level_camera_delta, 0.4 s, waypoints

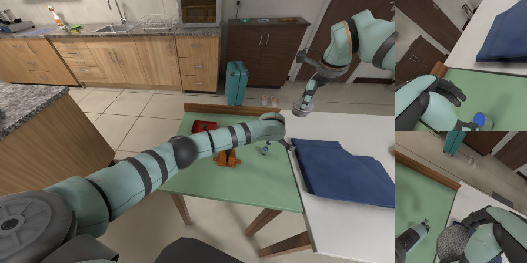R 329 312 395, -24 91 -33, 53 41 75, 50, tips 14 7 105, 18 70 105, 4 70 106. L 275 512 396, 0 100 1, -58 0 -81, 38, tips 12 -14 105, 18 -65 105, 3 -65 105. Base. Camera 583, -4 73 68, 100 5 0

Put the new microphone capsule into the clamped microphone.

R500500500500500500485t502525496i499483498m501492499 L497534495500500500487t501490499i500508500m500508500 B500500500
